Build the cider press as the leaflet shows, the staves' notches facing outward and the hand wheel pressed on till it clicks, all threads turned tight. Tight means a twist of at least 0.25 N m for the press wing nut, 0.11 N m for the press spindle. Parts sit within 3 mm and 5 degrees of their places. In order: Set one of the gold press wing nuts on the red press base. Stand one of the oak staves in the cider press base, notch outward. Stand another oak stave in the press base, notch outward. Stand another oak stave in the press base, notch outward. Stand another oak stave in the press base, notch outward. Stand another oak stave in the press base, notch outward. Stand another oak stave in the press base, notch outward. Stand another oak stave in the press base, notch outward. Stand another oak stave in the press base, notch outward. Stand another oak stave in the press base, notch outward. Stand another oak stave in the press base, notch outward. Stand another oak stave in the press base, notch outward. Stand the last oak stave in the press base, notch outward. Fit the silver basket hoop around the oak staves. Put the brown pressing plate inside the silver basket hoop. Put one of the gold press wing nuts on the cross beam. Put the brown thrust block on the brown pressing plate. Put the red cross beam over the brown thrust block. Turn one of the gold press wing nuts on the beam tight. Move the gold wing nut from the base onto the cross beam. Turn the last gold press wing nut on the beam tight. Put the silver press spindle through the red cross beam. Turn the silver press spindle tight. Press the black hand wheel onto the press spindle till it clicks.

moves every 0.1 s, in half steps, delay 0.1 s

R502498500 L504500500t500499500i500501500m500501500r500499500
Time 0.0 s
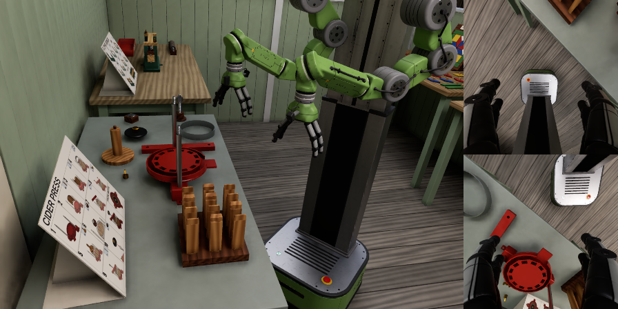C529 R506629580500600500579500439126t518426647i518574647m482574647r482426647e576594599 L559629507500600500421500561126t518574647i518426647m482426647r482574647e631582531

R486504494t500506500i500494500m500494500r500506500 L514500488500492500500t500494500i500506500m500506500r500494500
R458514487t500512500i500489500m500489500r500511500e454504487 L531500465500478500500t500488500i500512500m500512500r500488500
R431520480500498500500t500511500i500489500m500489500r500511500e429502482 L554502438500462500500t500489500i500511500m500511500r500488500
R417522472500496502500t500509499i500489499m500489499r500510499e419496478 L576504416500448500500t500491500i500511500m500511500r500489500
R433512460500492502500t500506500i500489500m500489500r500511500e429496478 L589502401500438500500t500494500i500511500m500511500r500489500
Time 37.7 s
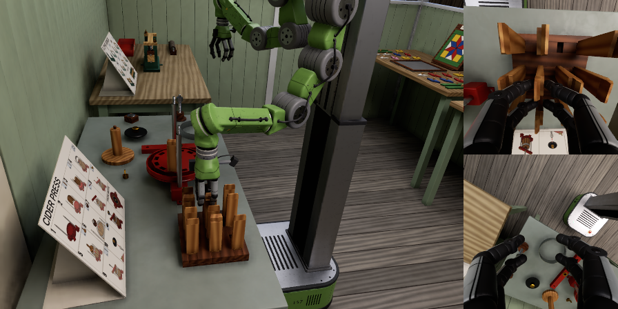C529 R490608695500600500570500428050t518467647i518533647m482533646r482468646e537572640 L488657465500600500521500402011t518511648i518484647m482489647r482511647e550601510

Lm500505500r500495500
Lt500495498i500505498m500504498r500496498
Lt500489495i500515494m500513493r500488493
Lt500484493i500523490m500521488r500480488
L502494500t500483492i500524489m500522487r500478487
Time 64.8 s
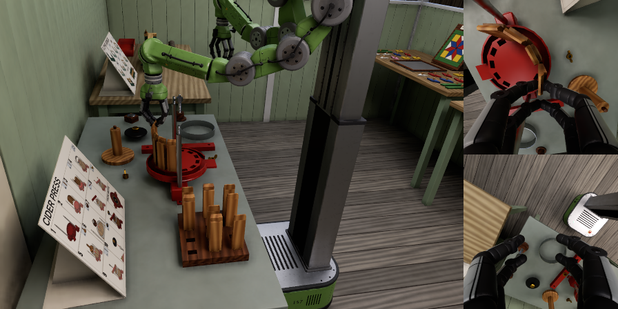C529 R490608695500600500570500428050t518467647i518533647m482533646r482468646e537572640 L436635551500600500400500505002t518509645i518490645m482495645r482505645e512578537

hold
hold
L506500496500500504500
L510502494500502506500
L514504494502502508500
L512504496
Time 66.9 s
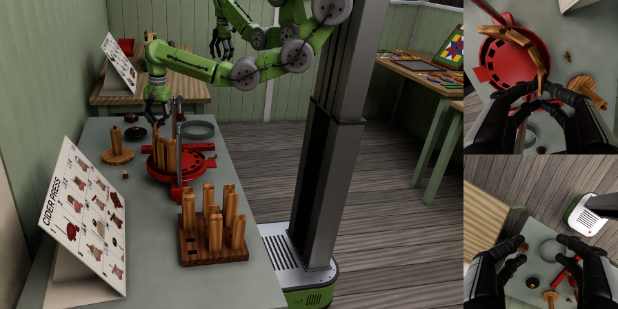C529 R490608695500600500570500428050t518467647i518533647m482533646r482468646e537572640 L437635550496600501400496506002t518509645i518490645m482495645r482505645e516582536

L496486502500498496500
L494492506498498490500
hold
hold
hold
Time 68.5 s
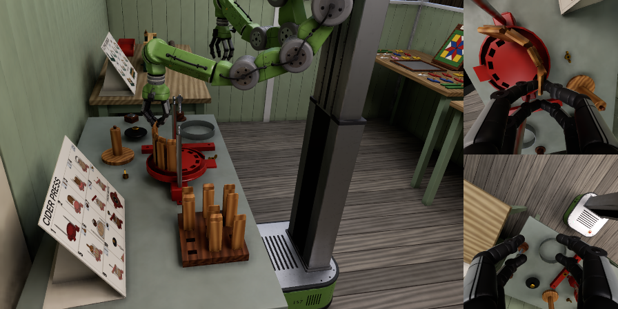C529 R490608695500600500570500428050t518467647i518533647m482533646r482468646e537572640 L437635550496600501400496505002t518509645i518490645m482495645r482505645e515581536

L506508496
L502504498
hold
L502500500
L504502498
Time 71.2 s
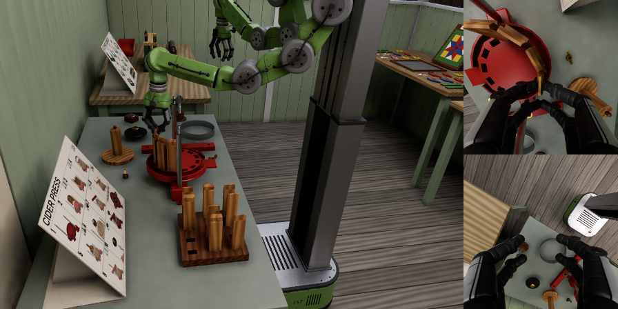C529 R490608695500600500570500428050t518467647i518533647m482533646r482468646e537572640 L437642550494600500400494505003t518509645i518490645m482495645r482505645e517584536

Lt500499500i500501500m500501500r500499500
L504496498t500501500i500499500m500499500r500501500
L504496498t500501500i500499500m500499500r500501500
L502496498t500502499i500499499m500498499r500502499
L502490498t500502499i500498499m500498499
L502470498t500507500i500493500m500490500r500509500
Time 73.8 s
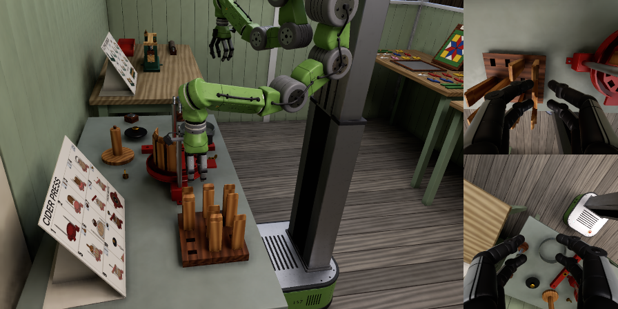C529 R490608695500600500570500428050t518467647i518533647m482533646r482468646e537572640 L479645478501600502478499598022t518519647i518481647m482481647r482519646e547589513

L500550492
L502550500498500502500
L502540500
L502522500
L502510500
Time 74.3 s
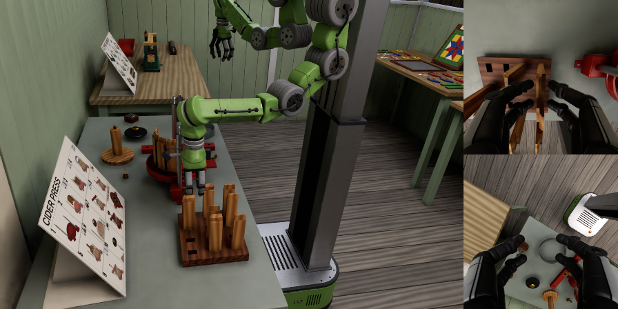C529 R490608695500600500570500428050t518467647i518533647m482533646r482468646e537572640 L478657476500600500480500598022t518519647i518481647m482481647r482519646e546592512

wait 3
L502498500
hold
Lt500495500i500505500m500505500r500496500
hold
Lt500495500i500505500m500505500r500496500
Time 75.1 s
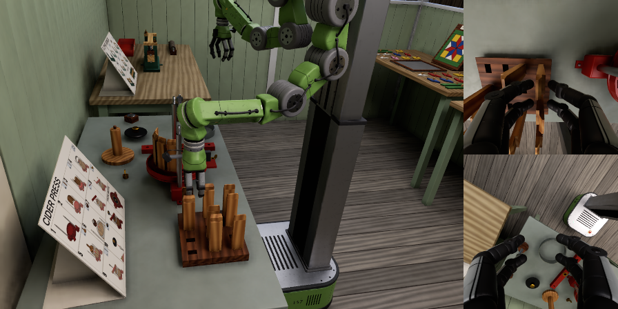C529 R490608695500600500570500428050t518467647i518533647m482533646r482468646e537572640 L478657476500600500480500598020t518518647i518482647m482482647r482518646e546592512

Lt500495500i500505500m500505500r500496500
Lt500495500i500505500m500505500r500496500
Lt500500499i500500499m500505500r500496501
Lt500501499i500500499m500505500r500496500
Lm500505500r500495500
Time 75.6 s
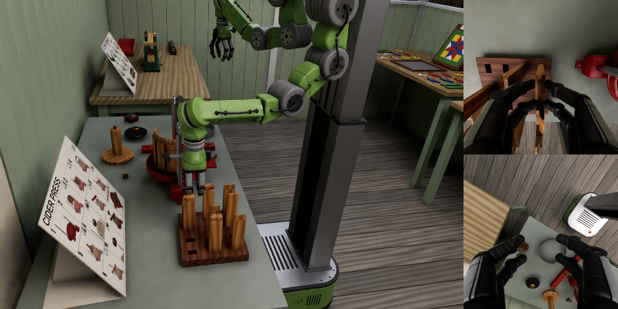C529 R490608695500600500570500428050t518467647i518533647m482533646r482468646e537572640 L478657476500600500480500598011t518513647i518485647m482489647r482512647e546592512

Lm500505500r500494500
Lr500495500
Lt500496499i500505498m500505498r500496498
Lt500490496i500514494m500514493r500487493
Lt500484493i500523490m500522487r500479488
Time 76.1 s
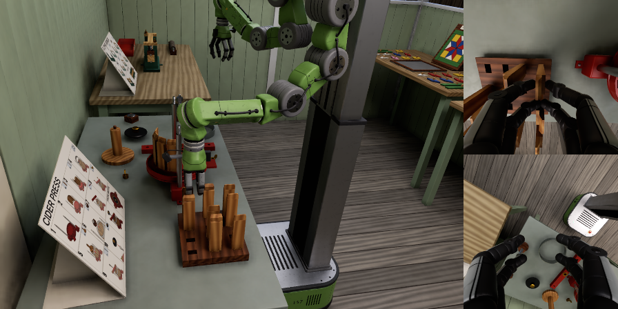C529 R490608695500600500570500428050t518467647i518533647m482533646r482468646e537572640 L478657476500600500480500598012t518514647i518485646m482494647r482507647e546592512

Lt500484492i500524489m500523486r500478487
L502484500t500484492m500523486r500478487
L502460500m500523487
L502444504
L506442514
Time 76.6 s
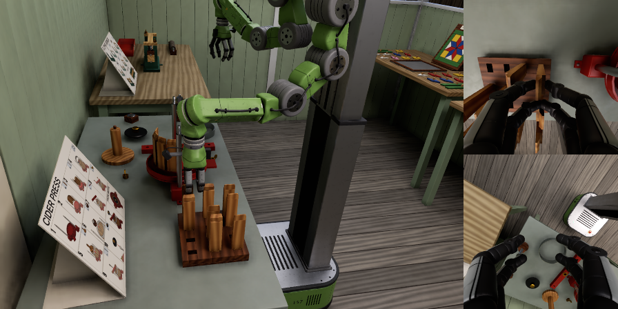C529 R490608695500600500570500428050t518467647i518533647m482533646r482468646e537572640 L478654476500600500480500598008t518512646i518488646m482496646r482506646e546591513

L509446542500496500500
L512450582500492500500
L512456618500486498500
L506460636502480498500
L494466642502474498500
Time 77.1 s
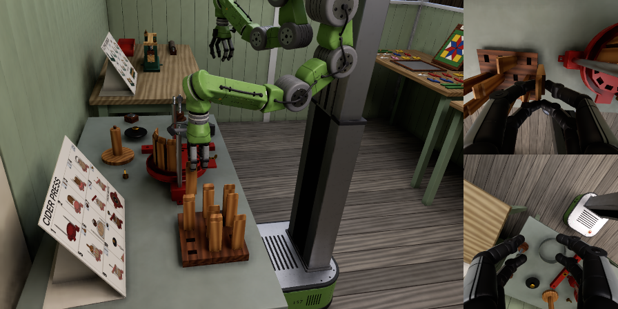C529 R490608695500600500570500428050t518467647i518533647m482533646r482468646e537572640 L480641491499600499474501597008t518512646i518488646m482496646r482506646e552589519

L480472643502470500500
L466478641502464500500
L450482638502460500500
L438488632502458500500
L426492628502458500500
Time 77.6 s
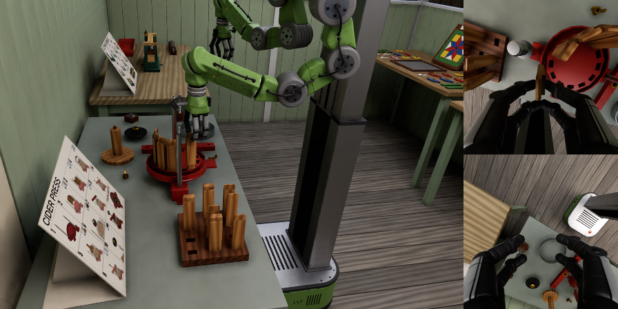C529 R490608695500600500570500428050t518467647i518533647m482533646r482468646e537572640 L474634526500600499449501586008t518512646i518488646m482496646r482506646e549589526

L418498619502458500500
L413502609502460502500
L415508587502466502500
L424512560502472504500
L437514536502480504500
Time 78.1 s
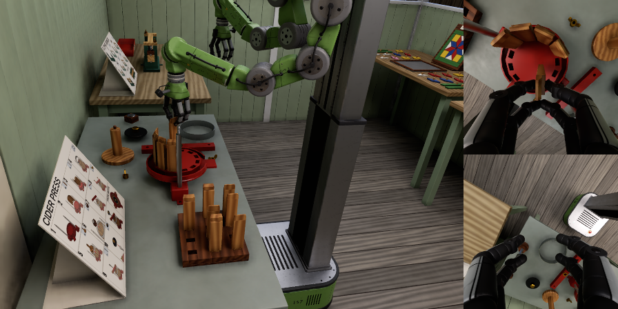C529 R490608695500600500570500428050t518467647i518533647m482533646r482468646e537572640 L451635557502600499421502562008t518512646i518488646m482496646r482506646e523583539

L454512515502486504500
L472508503
hold
hold
hold
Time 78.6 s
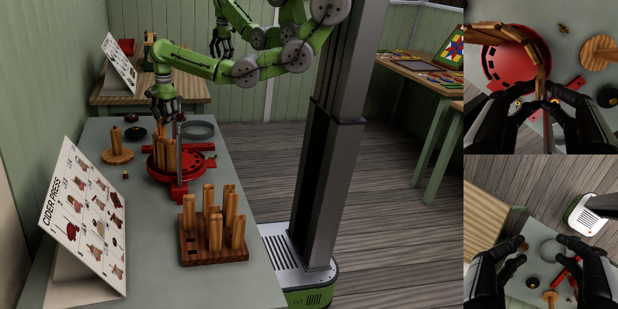C529 R490608695500600500570500428050t518467647i518533647m482533646r482468646e537572640 L442637560500600500416501555008t518512646i518488646m482496646r482506646e517581541

hold
hold
hold
hold
L500498496
L500500494500498500500
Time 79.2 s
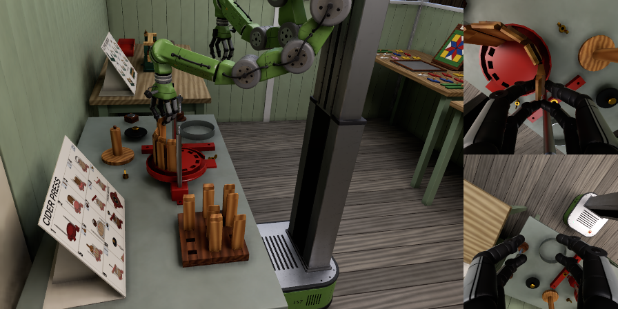C529 R490608695500600500570500428050t518467647i518533647m482533646r482468646e537572640 L442637560500600500416500555008t518512646i518488646m482496646r482506646e517581541

L500500492
L500502490
L500504492
L500504496
L502506498
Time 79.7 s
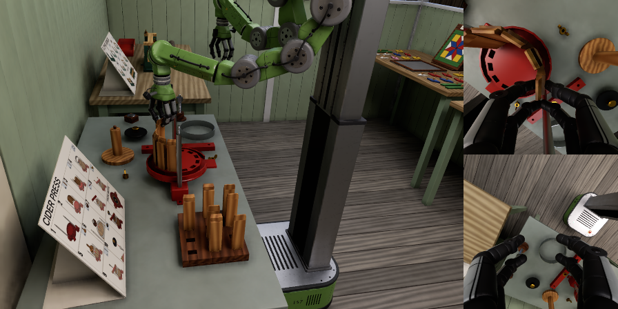C529 R490608695500600500570500428050t518467647i518533647m482533646r482468646e537572640 L441638559500600500416500554008t518512646i518488646m482496646r482506646e517581540

L504508498
L504510498
L502508498
L502508498
L502508498
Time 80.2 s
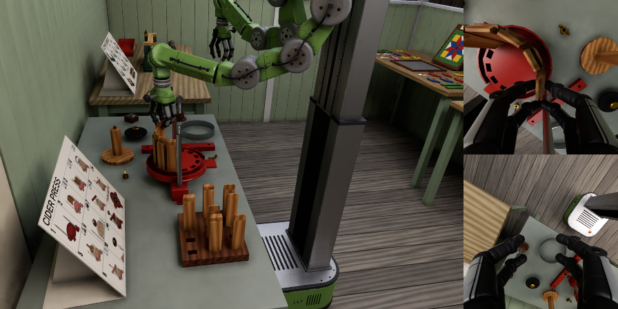C529 R490608695500600500570500428050t518467647i518533647m482533646r482468646e537572640 L441641558500600500416500554008t518512646i518488646m482496646r482506646e517581540

L502508500
L502508500
L504508500
L504510498
hold
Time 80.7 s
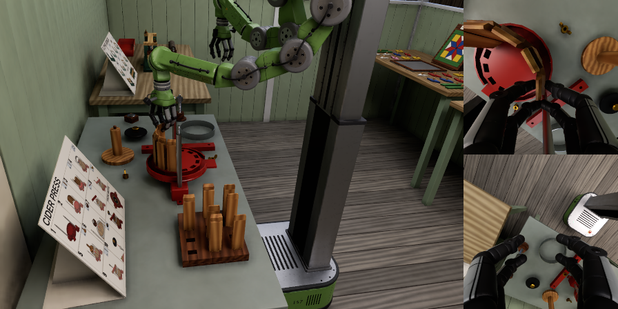C529 R490608695500600500570500428050t518467647i518533647m482533646r482468646e537572640 L441643559500600500416500554008t518512646i518488646m482496646r482506646e517582540

L502502498
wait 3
Lt500492496i500512495m500512494r500488494
Lt500499500i500501500m500501500r500499500
L502496498t500501500i500499500m500499500r500501500
L502494498t500501500i500498500m500499500r500501500
Lt500502499m500498499r500502499
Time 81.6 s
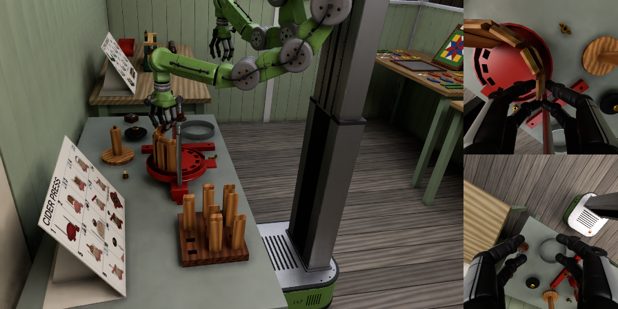C529 R490608695500600500570500428050t518467647i518533647m482533646r482468646e537572640 L441644559500600500416500554012t518514646i518486646m482494647r482508646e517582540

L504490498t500502499i500498499m500498499r500502499
L504470498t500506500i500494500m500490500r500509500
L502448498t500505501i500495501m500489501r500509501
L502442498502498500500t500502501i500498501r500508501
L502450490502496500500
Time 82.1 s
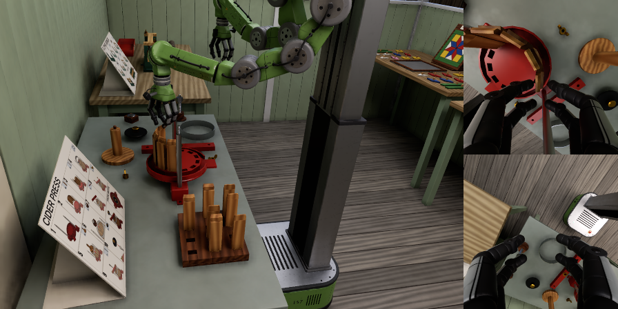C529 R490608695500600500570500428050t518467647i518533647m482533646r482468646e537572640 L441637558499600500416500554023t518519646i518480646m482484646r482516646e517581540

L497458462502484498500m500498500
L492466428504470496500
L491474394508454496500m500499500
L494478372508444496500
L504482360508436496500
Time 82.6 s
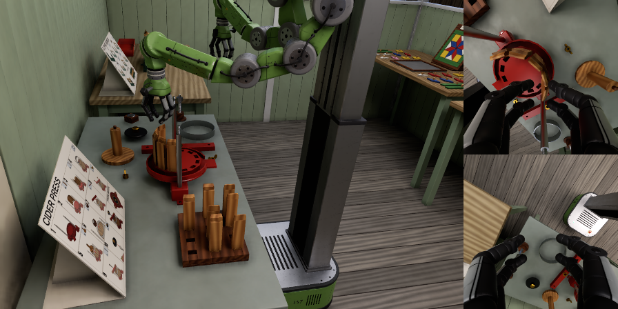C529 R490608695500600500570500428050t518467647i518533647m482533646r482468646e537572640 L439628543501600505405499532022t518519647i518481647m482481647r482519646e515578534

L512486360508434498500
L524492361508432500500
L532496363506430500500
L544504367506430500500
L552508368506428502500
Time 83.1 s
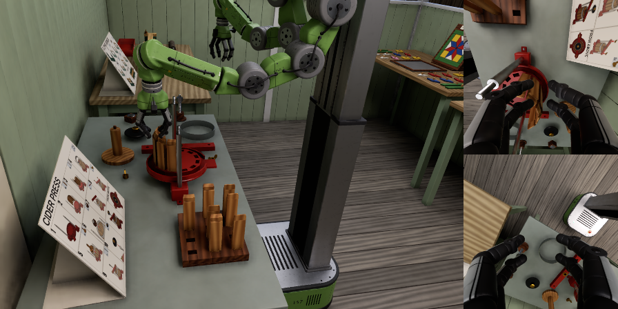C529 R490608695500600500570500428050t518467647i518533647m482533646r482468646e537572640 L444626507497599511404500472021t518519647i518481647m482481647r482519646e519581517

L562514374504428502500
L570518380504428504500
L581524388504430504500
L587528391504432504500
L591530397502432504500
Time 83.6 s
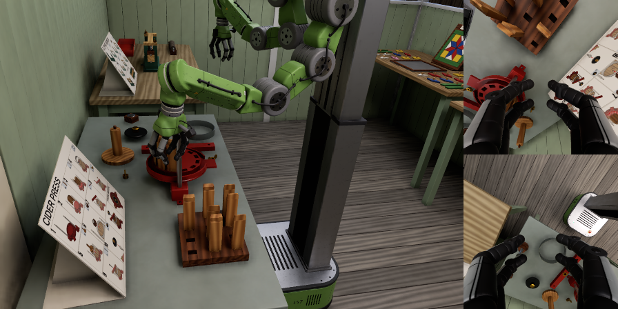C529 R490608695500600500570500428050t518467647i518533647m482533646r482468646e537572640 L461631476486598511439501421021t518519647i518481647m482481647r482519646e533589506

L593530401502432504500
L597534405500432506500
L597534407500434506500
L594536417500440506500
L586536425498446506500
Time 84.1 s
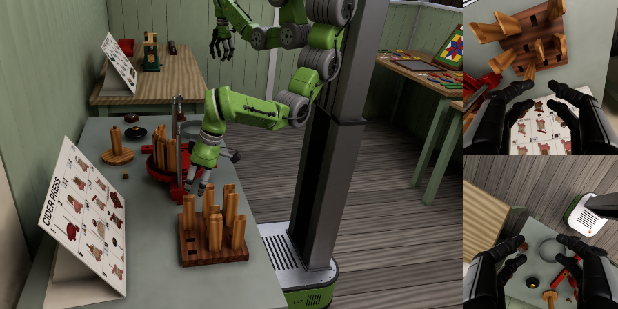C529 R490608695500600500570500428050t518467647i518533647m482533646r482468646e537572640 L484639451476597502494501400021t518519647i518481647m482481647r482519646e549598504

L562534446498460506500
L539534467498474504500
L518542485498488502500
L506550496498496500500
L502548500
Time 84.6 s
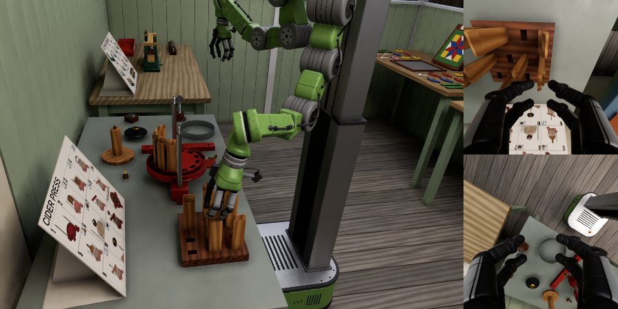C529 R490608695500600500570500428050t518467647i518533647m482533646r482468646e537572640 L496651441473596495521501402021t518519647i518481647m482481647r482519646e557602506

L502540502
L502522502
L502508502
hold
hold
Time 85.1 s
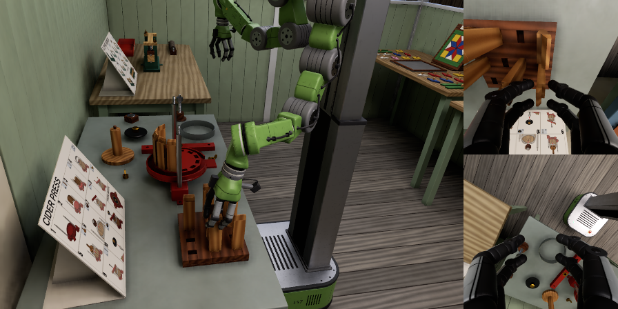C529 R490608695500600500570500428050t518467647i518533647m482533646r482468646e537572640 L496656441473596495521501402021t518519647i518481647m482481647r482519646e557603506

L502498500
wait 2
L502496500
Lt500497500i500503500m500503500r500498500
Lt500495500i500505500m500505500r500495500
L500498500t500495500i500505500m500505500
Lt500495500i500505500m500505500r500495500
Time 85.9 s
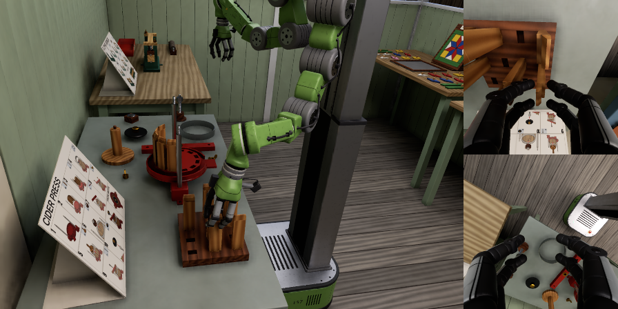C529 R490608695500600500570500428050t518467647i518533647m482533646r482468646e537572640 L496656441473596495520500402017t518516647i518483647m482483647r482517647e557603506

Lt500495500i500505500m500505500r500495500
Lt500500499i500501500m500505500r500495500
Lt500501499m500505500r500495500
Lm500505500r500495500
Lm500505500r500495500
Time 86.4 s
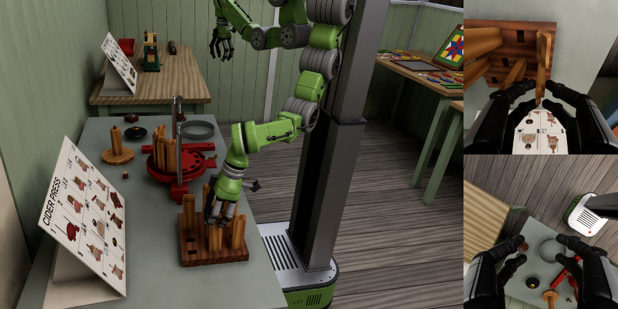C529 R490608695500600500570500428050t518467647i518533647m482533646r482468646e537572640 L496656441473596495520500402012t518514647i518486647m482490647r482510647e557603506

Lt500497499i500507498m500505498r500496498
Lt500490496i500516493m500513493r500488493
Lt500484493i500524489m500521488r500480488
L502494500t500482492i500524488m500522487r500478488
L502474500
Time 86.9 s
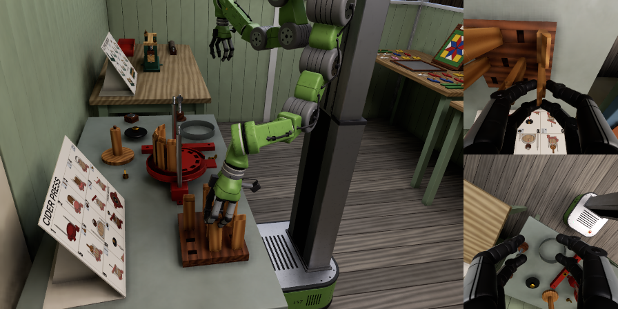C529 R490608695500600500570500428050t518467647i518533647m482533646r482468646e537572640 L496656441473596495520501402009t518513646i518489646m482495646r482506645e557603506

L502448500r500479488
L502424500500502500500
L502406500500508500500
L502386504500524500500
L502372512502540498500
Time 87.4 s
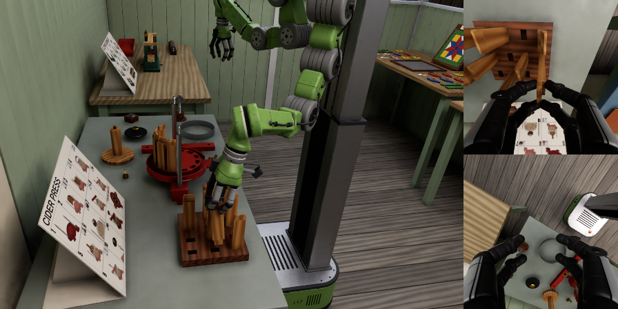C529 R490608695500600500570500428050t518467647i518533647m482533646r482468646e537572640 L496642441473596495518500402002t518510645i518492645m482495646r482505645e556601505

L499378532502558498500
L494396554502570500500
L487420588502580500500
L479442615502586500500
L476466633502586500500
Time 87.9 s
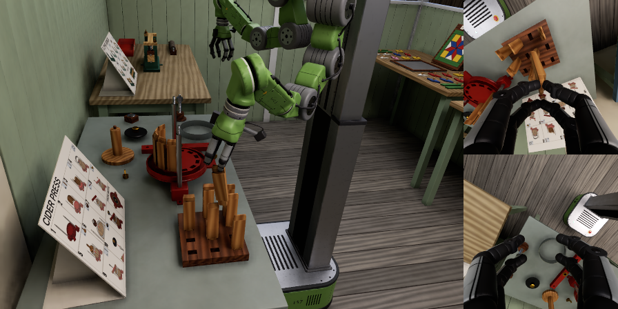C529 R490608695500600500570500428050t518467647i518533647m482533646r482468646e537572640 L494615452474596508468500405000t518509645i518493645m482495646r482505645e553589502

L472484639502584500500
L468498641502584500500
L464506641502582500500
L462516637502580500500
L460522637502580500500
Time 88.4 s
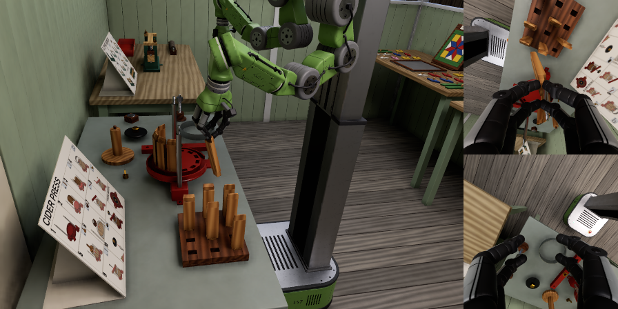C529 R490608695500600500570500428050t518467647i518533647m482533646r482468646e537572640 L487611487487596523413500450000t518509645i518493645m482495646r482505645e554578514

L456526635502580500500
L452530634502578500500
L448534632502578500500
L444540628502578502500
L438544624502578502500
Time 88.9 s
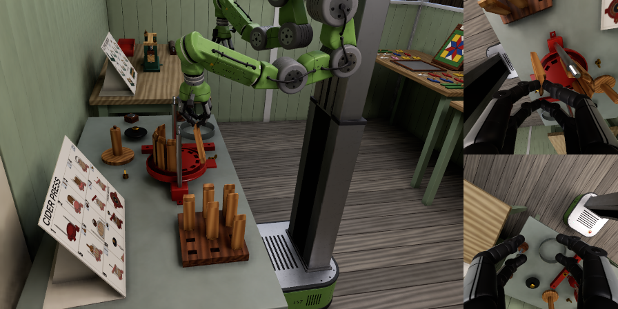C529 R490608695500600500570500428050t518467647i518533647m482533646r482468646e537572640 L475618521506596526402502517000t518509645i518493645m482495646r482505645e545576520

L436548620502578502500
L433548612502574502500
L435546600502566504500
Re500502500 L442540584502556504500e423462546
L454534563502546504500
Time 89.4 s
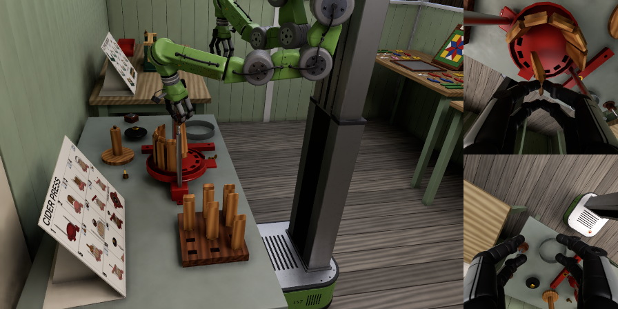C529 R490608695500600500570500428050t518467647i518533647m482533646r482468646e537572640 L459630550522596518433502574000t518509645i518493645m482495646r482505645e522574531

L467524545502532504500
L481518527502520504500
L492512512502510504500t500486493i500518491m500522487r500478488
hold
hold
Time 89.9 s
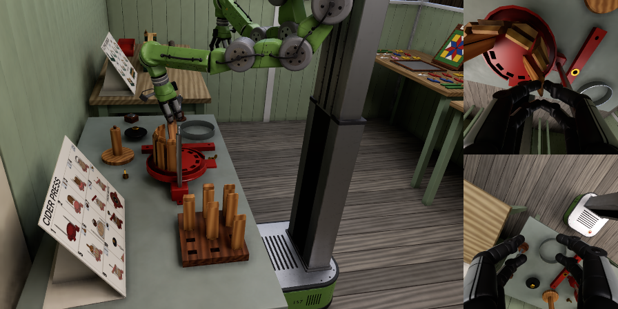C529 R490608695500600500570500428050t518467647i518533647m482533646r482468646e537572640 L451636561525596512454501589001t518510645i518493645m482495645r482505645e510567538

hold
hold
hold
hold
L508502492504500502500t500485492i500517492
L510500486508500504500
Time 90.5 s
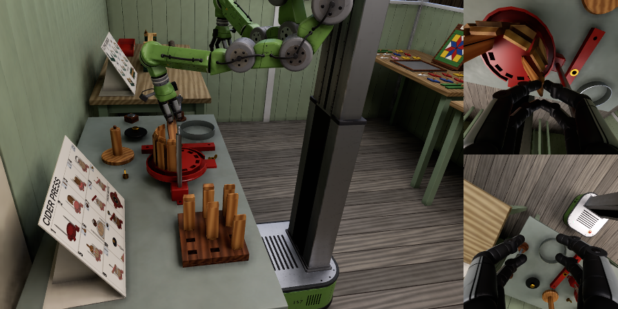C529 R490608695500600500570500428050t518467647i518533647m482533646r482468646e537572640 L450636561524596513454500589001t518510645i518493645m482495645r482505645e511567538

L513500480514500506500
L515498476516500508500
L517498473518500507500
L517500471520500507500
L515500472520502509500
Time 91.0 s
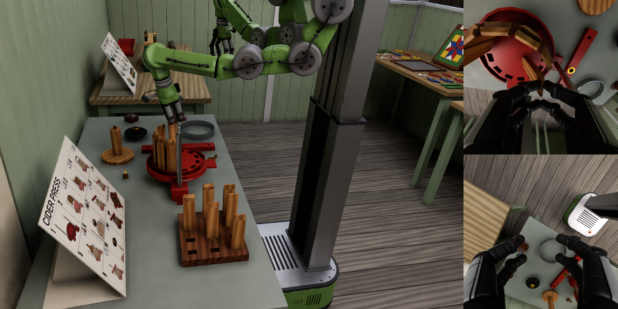C529 R490608695500600500570500428050t518467647i518533647m482533646r482468646e537572640 L453634557519595523455488588001t519510645i518493645m482495645r482505645e517572533

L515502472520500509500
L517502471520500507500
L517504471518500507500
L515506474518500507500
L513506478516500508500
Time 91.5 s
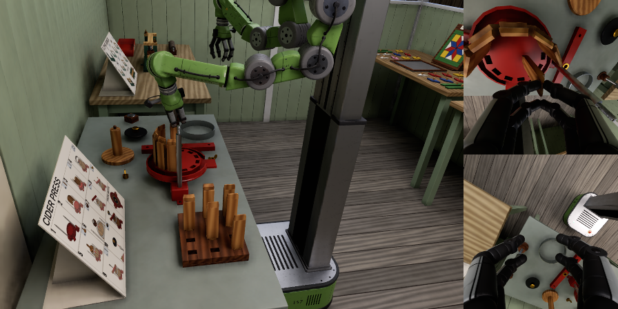C529 R490608695500600500570500428050t518467647i518533647m482533646r482468646e537572640 L456634550511591540457468584001t519510645i518493645m482495645r482505645e527578525

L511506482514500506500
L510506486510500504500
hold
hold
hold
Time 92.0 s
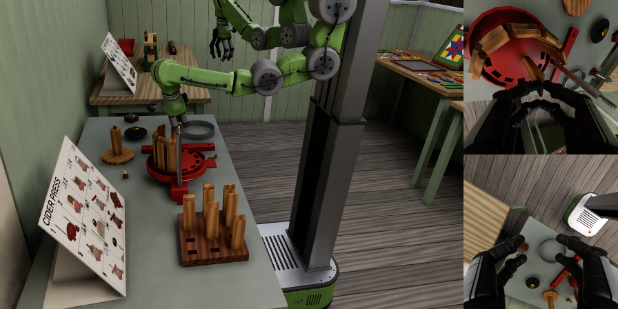C529 R490608695500600500570500428050t518467647i518533647m482533646r482468646e537572640 L457634547507588547458459581000t519510645i518493645m482495645r482505645e530580523

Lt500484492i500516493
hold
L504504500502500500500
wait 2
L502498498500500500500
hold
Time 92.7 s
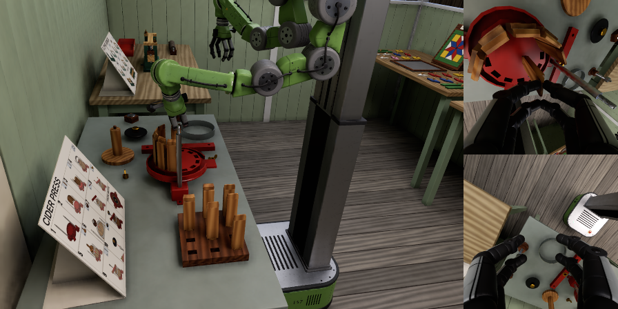C529 R490608695500600500570500428050t518467647i518533647m482533646r482468646e537572640 L457634547507587548458459581000t519509645i518493645m482495645r482505645e530580523

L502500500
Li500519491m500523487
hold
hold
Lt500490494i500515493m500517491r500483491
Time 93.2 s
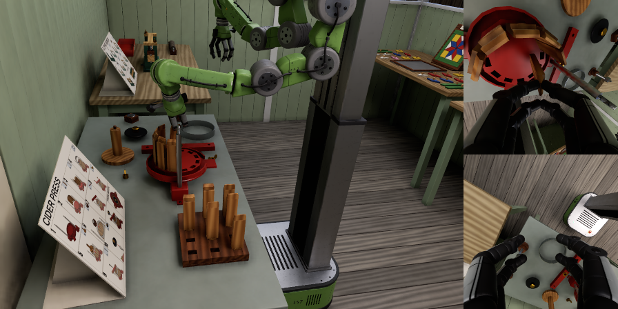C529 R490608695500600500570500428050t518467647i518533647m482533646r482468646e537572640 L457634547507588548458459581000t519507645i518492646m482495645r482505645e530580523

Lt500496498i500505498m500505497r500495497
Lt500501500i500499500m500498500r500502500
Lt500501500m500497500r500503500
Lt500502500i500498500m500497500r500503500
Lt500502500i500498500m500497500r500503500
